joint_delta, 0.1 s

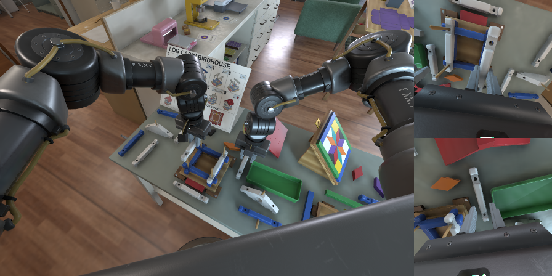R joints 90 34 -120 115 -62 -13 26, 434 -244 74, 0 0 -100, -62 -78 0, 30. L joints 95 -10 -113 77 -67 10 138, 502 -50 145, 0 0 -100, 65 76 -1, 17. Torso joints 784. Base. Head -12 54. Camera 122 -16 690, 58 -12 -81, -21 -98 0

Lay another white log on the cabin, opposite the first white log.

R490495499489505496495500 L475494486480511486489492 B500500500
